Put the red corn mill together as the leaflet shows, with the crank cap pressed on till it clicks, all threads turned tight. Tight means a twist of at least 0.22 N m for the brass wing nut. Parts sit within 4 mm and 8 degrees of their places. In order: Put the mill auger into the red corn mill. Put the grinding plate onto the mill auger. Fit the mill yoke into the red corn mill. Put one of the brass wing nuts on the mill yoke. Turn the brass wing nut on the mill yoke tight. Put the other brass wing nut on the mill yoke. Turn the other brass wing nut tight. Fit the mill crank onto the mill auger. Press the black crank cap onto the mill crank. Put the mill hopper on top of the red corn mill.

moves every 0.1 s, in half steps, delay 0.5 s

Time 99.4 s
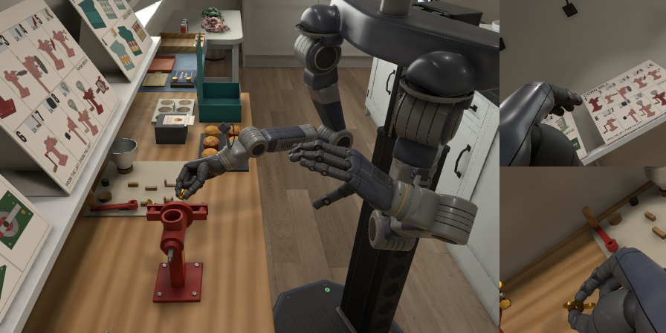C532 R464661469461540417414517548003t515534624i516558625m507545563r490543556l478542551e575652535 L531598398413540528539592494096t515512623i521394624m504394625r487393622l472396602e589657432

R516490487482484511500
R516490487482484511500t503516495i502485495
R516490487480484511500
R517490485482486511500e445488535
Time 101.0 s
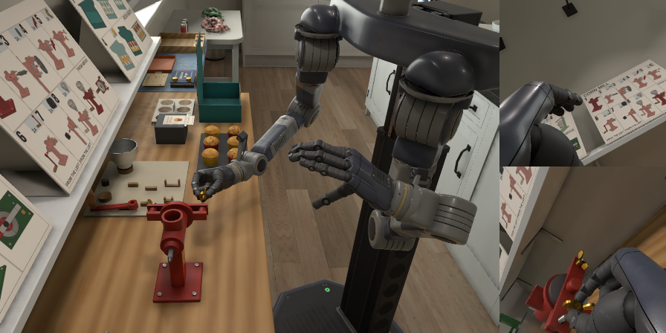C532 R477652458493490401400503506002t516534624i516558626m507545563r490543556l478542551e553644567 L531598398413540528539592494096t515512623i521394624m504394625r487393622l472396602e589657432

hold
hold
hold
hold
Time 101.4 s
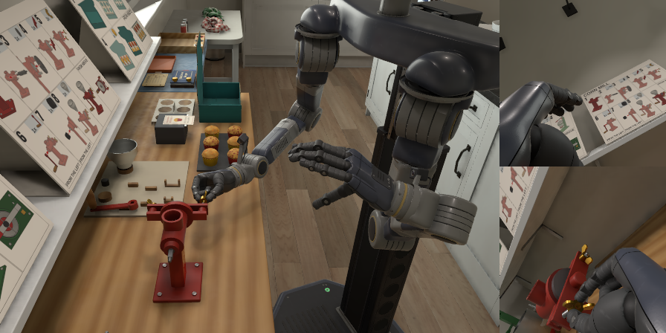C532 R478653454493492401400503506002t516534624i516558626m507545563r490543556l478542551e553647563 L531598398413540528539592494096t515512623i521394624m504394625r487393622l472396602e589657432

R502498500
hold
R503498496500498500500
R503498492
R502500490
R502498490
R504498490
R504498490
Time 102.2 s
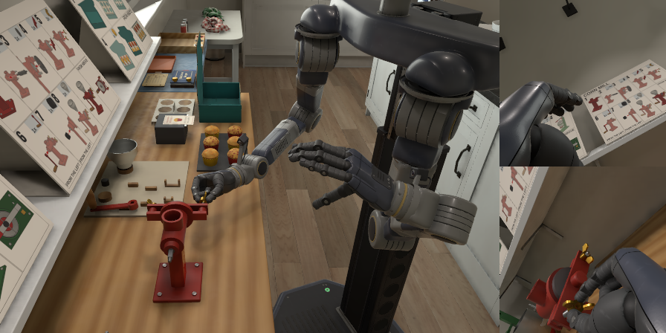C532 R478653453493492401400503506002t516534624i516558626m507545563r490543556l478542551e553647563 L531598398413540528539592494096t515512623i521394624m504394625r487393622l472396602e589657432

R502500490
R502498490
R501498492
R503500492
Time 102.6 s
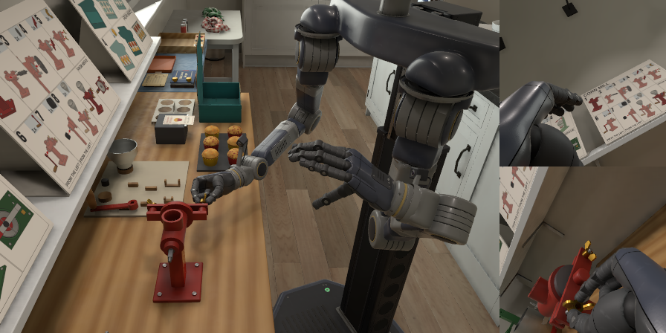C532 R478653451494492401400503506002t516534624i516558626m507545563r490543556l478542551e553648561 L531598398413540528539592494096t515512623i521394624m504394625r487393622l472396602e589657432

hold
hold
Rt501516495
hold
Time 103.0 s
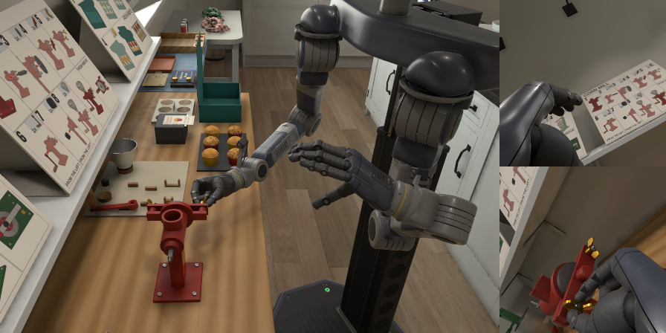C532 R478653449494492401400503506003t516534624i516558625m507545563r490543556l478542551e553649559 L531598398413540528539592494096t515512623i521394624m504394625r487393622l472396602e589657432

R501498494501500496500
R501500494502500466500
R505498495503500436500
R505496493503500419500e557518441
R503496492504498414500
R503498494505498410500
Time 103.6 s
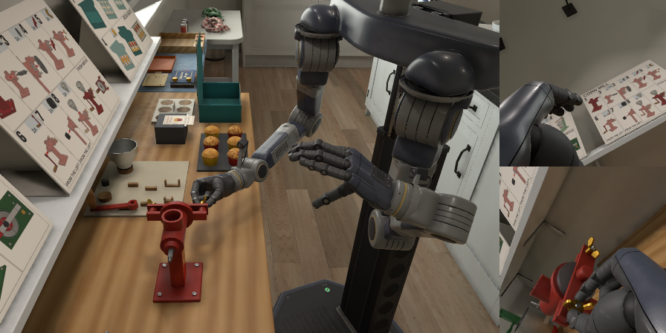C532 R478653449494492401400503506003t516534624i516558625m507545563r490543556l478542551e553649559 L531598398413540528539592493096t515512623i521394624m504394625r487393622l472396602e589657432

R503498494505500408500
R503498494503500432500
R503498494501498468500
hold
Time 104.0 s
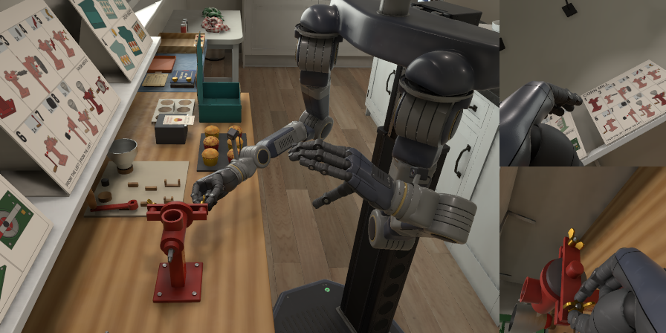C532 R478653449491496400409541506003t514533624i516558626m507545563r490543556l478542551e562651552 L531598398413540528539592493096t515512623i521394624m504394625r487393622l472396602e589657432

hold
Rt505516494i502485494
R505498495t502508498i501493498
Rt500499500i501500500
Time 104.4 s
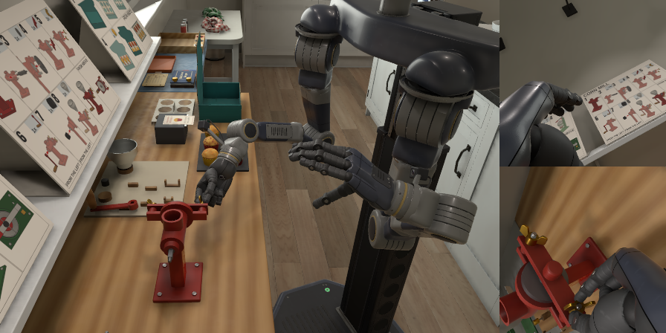C532 R478652449491504400449585508003t514533624i516558625m507545563r490543556l478542551e559656536 L531598398413540528539592494096t515512623i521394624m504394625r487393622l472396602e589657432

R505498495t499498500i500501500
Rt500497500i500502500
R503496496500498500500t500496500i499503500
R502496500498496500500t500492500i499509499m500499503r500498502l500499502
